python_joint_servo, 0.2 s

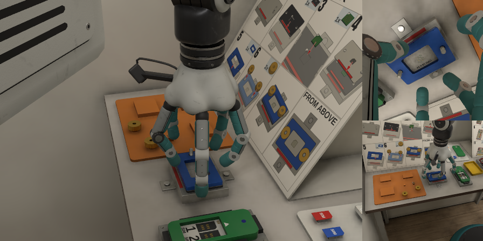R joints 8 54 115 1 11 44, 481 -60 53, 0 0 -100, 60 -80 0, 60, tips 0 -40 147, 70 -23 146, 22 29 147, -22 30 147, -79 -26 146. Torso joints 851. Camera -45 -233 427, 81 31 -50, 36 -93 -1
arm.servo_j([0.145, 0.941, 2.010, 0.015, 0.187, 0.762])
arm.gripper.move(0.060)
arm.move_thumb(0.000, -0.040, 0.147)
arm.move_index(0.070, -0.023, 0.146)
arm.move_middle(0.022, 0.029, 0.147)
arm.move_ring(-0.022, 0.030, 0.147)
arm.move_little(-0.079, -0.026, 0.146)
torso.move(0.851)

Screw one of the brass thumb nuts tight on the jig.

arm.servo_j([0.094, 0.906, 2.005, 0.010, 0.228, 0.553])
arm.gripper.move(0.041)
arm.move_thumb(0.000, -0.029, 0.147)
arm.move_index(0.059, -0.019, 0.146)
arm.move_middle(0.017, 0.022, 0.147)
arm.move_ring(-0.017, 0.023, 0.147)
arm.move_little(-0.068, -0.022, 0.147)
